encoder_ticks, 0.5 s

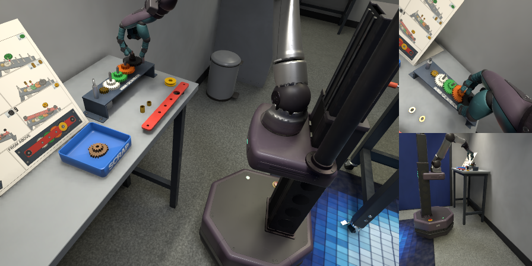R joints 61 40 100 96 -65 62 46, 568 56 974, 1 2 -100, 100 4 2, 30, tips 15 25 124, 24 69 125, 6 69 125, -10 40 66, -22 39 59. Torso joints 492. Base. Camera 229 742 1357, 11 -72 -68, -96 -25 10
2738,2506,3186,3146,1304,2749,2568,30,15,25,124,24,69,125,6,69,125,-10,40,66,-22,39,59,492,0,0,2048

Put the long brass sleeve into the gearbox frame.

2657,2425,3145,3279,1274,2695,2772,30,15,24,124,24,70,125,6,70,125,-10,40,66,-21,39,60,493,0,0,2048
